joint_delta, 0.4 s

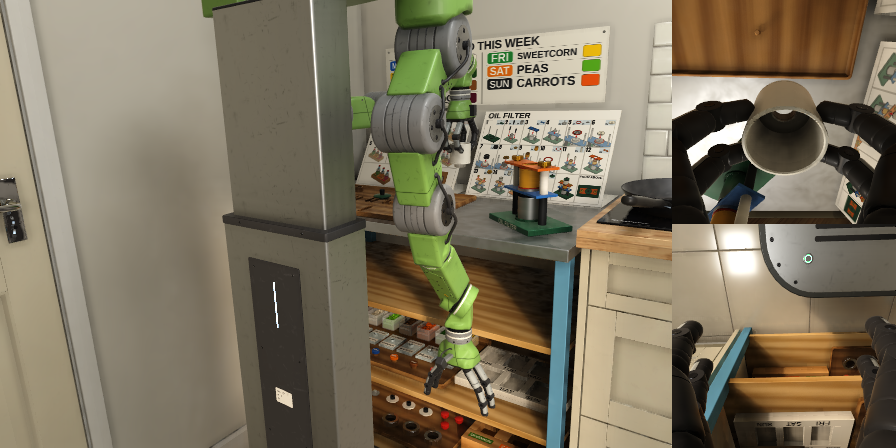R joints -8 -42 50 35 13 -50 -69, 211 -181 514, 0 0 -100, 0 100 0, 126, tips 18 -74 147, 18 74 147, -18 74 147, -18 -74 147. L joints -16 42 36 40 71 -161 -92, 633 36 1032, 1 0 -100, 100 0 1, 44, tips 18 31 135, 18 -29 134, -18 -29 134, -18 30 134. Torso joints 713. Base. Camera -815 -719 1247, 73 63 -25, 64 -76 -6

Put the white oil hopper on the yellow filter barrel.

Ri500500500 L398525613362520482619485t500494498i500510497m500509497r500489497 B500500500
